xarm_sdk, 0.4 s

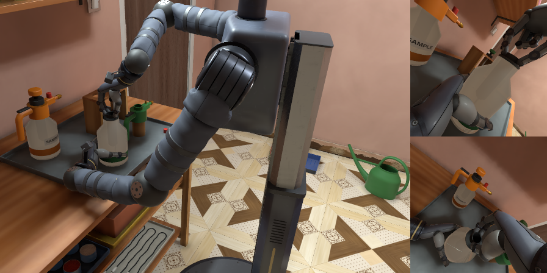R 479 -56 1012, 1 -1 -100, 96 -30 1, 22, tips 15 28 124, 23 64 125, 6 65 125, -10 43 56, -22 42 51. L 471 -60 877, -55 -81 -21, -80 58 -15, 95, tips 15 4 125, 21 -110 119, 4 -102 125, -12 -102 122, -28 -105 101. Base. Camera -32 962 1558, 16 -86 -49, -97 -21 6
right.set_servo_cartesian([479.2, -55.7, 1011.8, 179.2, 0.2, 72.8])
right.set_gripper_position(196)
right.move_thumb(15.2, 27.5, 123.7)
right.move_index(23.3, 64.3, 125.2)
right.move_middle(6.0, 65.1, 124.9)
right.move_ring(-10.0, 42.8, 55.6)
right.move_little(-21.8, 42.2, 50.7)
left.set_servo_cartesian([470.6, -60.1, 876.6, -145.2, -75.2, -160.1])
left.set_gripper_position(840)
left.move_thumb(15.2, 3.6, 125.2)
left.move_index(20.8, -110.2, 119.3)
left.move_middle(4.0, -102.1, 125.4)
left.move_ring(-12.2, -102.0, 122.2)
left.move_little(-27.8, -104.6, 101.4)
base.move(0.0, 0.0, 0.0)

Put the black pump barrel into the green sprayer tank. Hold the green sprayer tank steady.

right.set_servo_cartesian([479.2, -55.4, 1010.4, 179.2, 0.2, 72.8])
right.set_gripper_position(85)
right.move_index(23.4, 64.8, 125.2)
right.move_middle(6.0, 65.2, 124.9)
right.move_ring(-10.0, 42.7, 55.8)
right.move_little(-21.1, 41.5, 51.4)
left.set_servo_cartesian([470.6, -60.1, 875.2, -145.9, -75.0, -159.3])
left.set_gripper_position(704)
left.move_thumb(12.5, -32.1, 126.2)
left.move_index(20.9, -98.7, 123.3)
left.move_middle(4.3, -79.3, 124.4)
left.move_ring(-12.2, -97.9, 123.0)
left.move_little(-27.7, -104.8, 101.3)
